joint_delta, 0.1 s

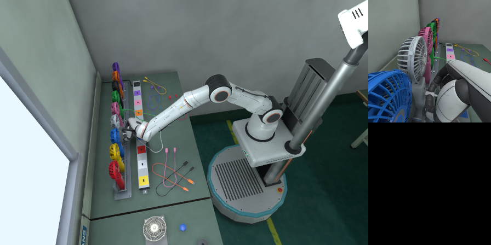R joints 3 50 78 128 -53 -10, 840 -197 62, 56 -10 -82, -18 -98 0, 0, tips 24 54 153, 26 80 156, 9 64 89, -14 61 79, -32 59 72. Torso joints 479. Base. Camera 675 661 1137, -15 -62 -77, -97 24 -1

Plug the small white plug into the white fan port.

R500507486506500487500t505521490i505479488m500500500r499500500l501500500 B500500500
